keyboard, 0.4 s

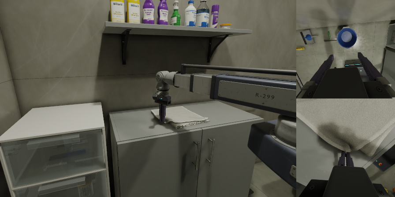R 78 351 815, 0 100 0, 80 0 -60, 4. L -184 350 -183, 0 100 0, -31 0 95, 80. Camera 1182, 0 27 96, 100 0 0

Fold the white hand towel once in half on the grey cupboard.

R> r2 z2 L> r3
